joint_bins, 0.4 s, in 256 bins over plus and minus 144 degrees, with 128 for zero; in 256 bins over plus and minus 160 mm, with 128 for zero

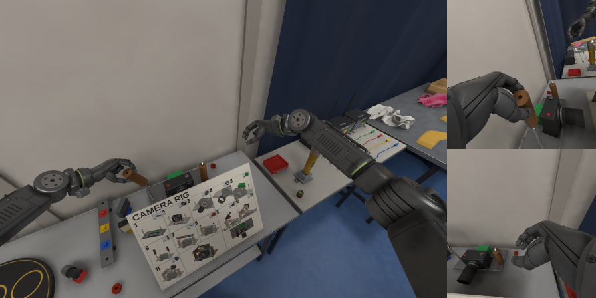R joints 66 25 -64 65 95 -48 18, 643 -22 1120, -24 64 -73, 94 34 -1, 20, tips 12 23 105, 20 55 105, 5 56 105, -9 33 56, -19 34 49. L joints -16 67 2 98 122 -29 -38, 486 377 1052, 27 -50 -82, -91 15 -39, 24, tips 12 -21 104, 20 -57 105, 5 -59 105, -9 -35 47, -18 -35 43. Torso joints 882. Base. Camera 136 11 1556, 71 8 -70, 11 -99 0

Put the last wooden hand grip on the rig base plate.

128 128 128 128 128 128 128 64 128 128 128 128 128 128 128 128 128 128 128 128 128 128 128 129 127 126 128 126 130 127 31 128 128 128 128 128 128 128 128 128 128 128 128 128 128 128 128 128 128 128
